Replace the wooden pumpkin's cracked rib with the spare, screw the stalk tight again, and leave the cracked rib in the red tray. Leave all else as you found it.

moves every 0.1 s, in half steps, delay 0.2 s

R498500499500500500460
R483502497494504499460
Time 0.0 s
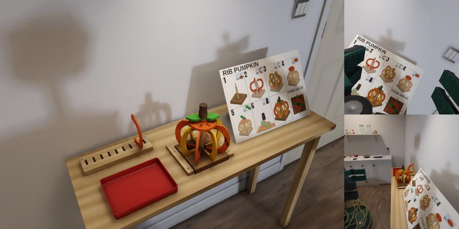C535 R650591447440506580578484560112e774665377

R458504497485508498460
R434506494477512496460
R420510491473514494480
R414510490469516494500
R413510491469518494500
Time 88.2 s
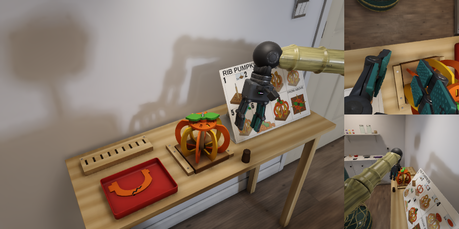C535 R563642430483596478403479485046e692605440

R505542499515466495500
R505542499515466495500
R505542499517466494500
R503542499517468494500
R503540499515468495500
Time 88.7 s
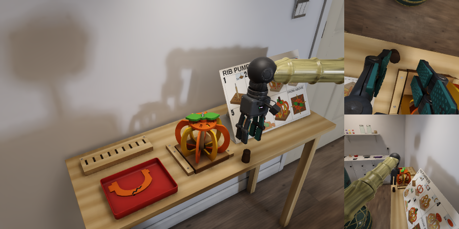C535 R565654430494599488413489453046e688608441

R502534501512472495500
R500524500509480496500
R499514497506488497500
R501506498
hold
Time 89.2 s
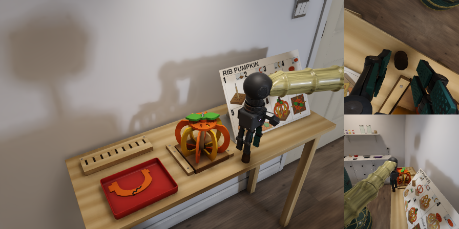C535 R565663430500600499427499432046e685608442

hold
hold
R498532499
R497564501
R499568502
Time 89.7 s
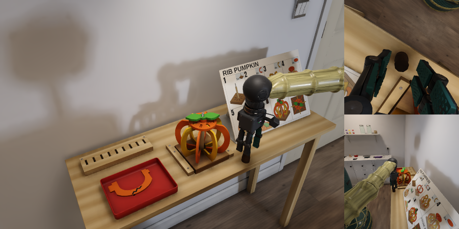C535 R565664430500600500428500431046e685609442

R500550500e501528505
R501526498
R499508497
hold
hold
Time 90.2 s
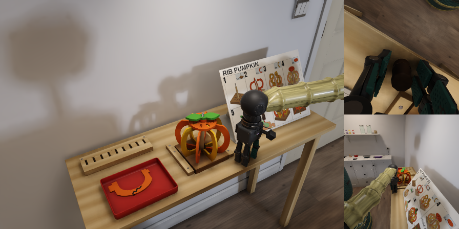C535 R565678430500600500427500431046e685615444

R500500500500500500460
R500500500500500500460
R500500500500500500460
R498498499500500500466
hold
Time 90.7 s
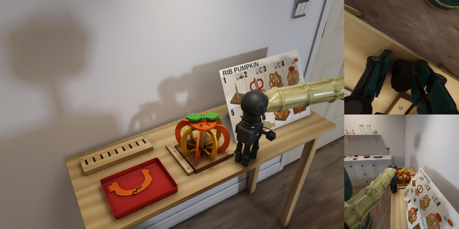C535 R565678430500600500427500431027e685615444

hold
hold
hold
R500470500500496500500
R498438499500492500500
R496410495500484500500
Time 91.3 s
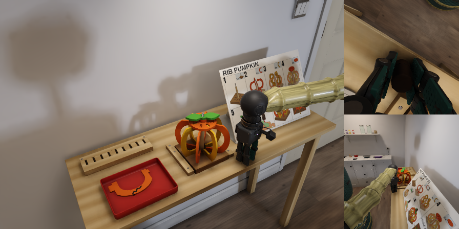C535 R565675430500600500428500430026e685614443

R491400492500474500500
R483394490500470500500e481458494
R474396485500470500500e468462495
R462402485500470500500e452460495
R450408490500472500500e443458495
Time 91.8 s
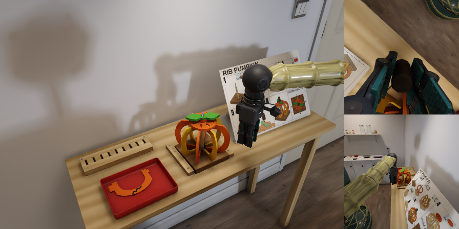C535 R562649428500600500446500416026e681603442

R437416501500472500500e431462495
R427426511500470500500
R415440523500470500500
R409452533502470501500
R408470540502472501500
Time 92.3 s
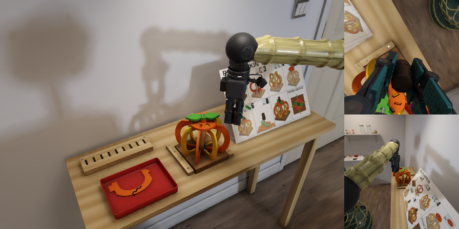C535 R544627430500600499471499404026e662593440

R410482541502474501500
R427496532503478502500
R449506521503484502500e450518499
R476506509e473520503
R493506505
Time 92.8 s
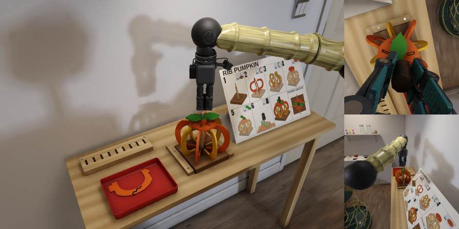C535 R524622438500600500493500400026e641593438

hold
hold
hold
hold
R507512500
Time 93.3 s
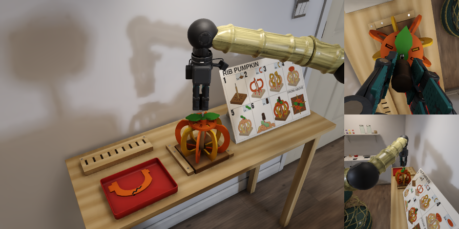C535 R523623439500600500494500400026e640594439

R513524501
R513526501
R506520501
R503514499
R500512500
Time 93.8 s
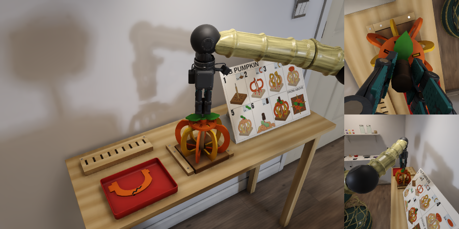C535 R525628439500600500494500400026e643596440

R500512500
R498514499
hold
R500502500
hold
